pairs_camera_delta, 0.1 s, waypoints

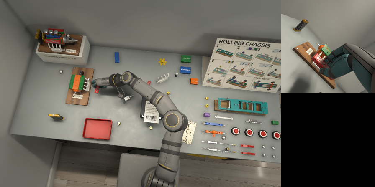R -233 -38 1146, -44 21 87, -89 -20 -40, 12, tips 13 26 104, 17 51 105, 3 50 106. Base. Camera 1153, 0 -31 -95

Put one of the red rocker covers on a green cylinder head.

position x=-53 y=-22 z=-17 rotation rx=+2.5 ry=-14.4 rz=+4.3 grip=-12 thumb thumb_x=+1 thumb_y=+14 thumb_z=-4 index index_x=+0 index_y=-8 index_z=-3 middle middle_x=+0 middle_y=-5 middle_z=-2 | base forward=+0 left=+0 turn_left=+0.0
